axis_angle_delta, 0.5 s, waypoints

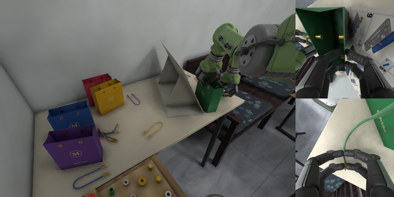R 428 -405 24, 1 1 -100, 86 50 1, 0, tips 18 -8 130, 18 4 130, -18 10 130, -18 -8 130. L 505 -264 139, 29 -17 -94, 50 87 0, 0, tips 18 5 146, 18 -7 146, -18 -6 146, -18 6 146. Base. Camera 178 370 509, 63 -50 -59, -63 -77 -2

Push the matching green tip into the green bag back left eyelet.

right position: 0.5 1.1 4.3; rotation: 0.06 -0.05 1.00 47.1; gripper: 0.0; thumb: 0.1 1.5 -1.0; index: 0.0 -2.4 -1.9; middle: 0.0 -2.2 -1.6; ring: 0.0 2.3 -1.6
left position: 0.0 0.0 0.0; rotation: -0.57 -0.79 0.21 0.1; thumb: 0.0 -1.6 -0.8; index: 0.0 2.2 -1.1; middle: 0.0 2.3 -1.2; ring: 0.0 -2.0 -1.1
